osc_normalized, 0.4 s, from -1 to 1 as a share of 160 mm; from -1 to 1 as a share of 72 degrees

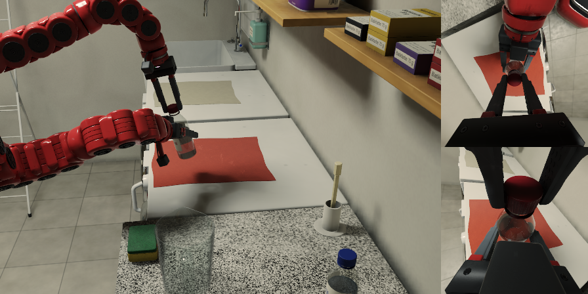R 680 -252 122, 85 22 -49, 35 -91 21, 55. L 645 -243 222, 19 -15 -97, -55 80 -23, 30. Camera -188 -1060 688, 70 55 -46, 61 -79 0

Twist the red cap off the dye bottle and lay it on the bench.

[0.000, 0.000, 0.000, 0.000, 0.000, 0.000, -0.13, -0.002, 0.001, 0.009, -0.121, 0.091, 0.605, 0.99]
